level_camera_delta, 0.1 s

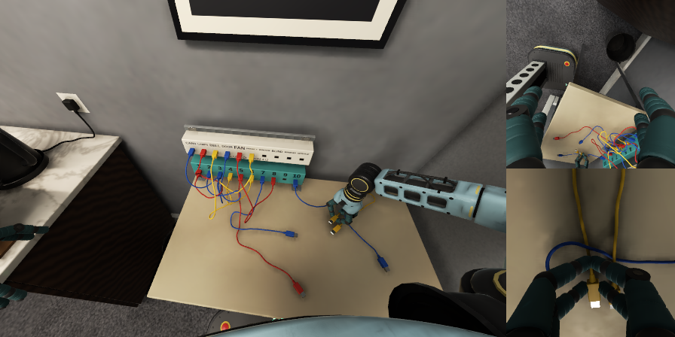R 313 643 313, 1 100 0, 54 0 -84, 0, tips 19 -4 129, 19 5 129, -19 16 130, -19 -9 130. L -474 425 97, 25 96 9, -33 0 94, 112, tips 19 66 131, 19 -66 131, -19 -66 131, -19 66 131. Base. Camera 1446, 0 77 63, 100 0 0

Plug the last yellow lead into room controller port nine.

R491468495500512500500t500523486i500466474m500463476r500535474 L500500500i500500500m500500500r500500500 B500500500
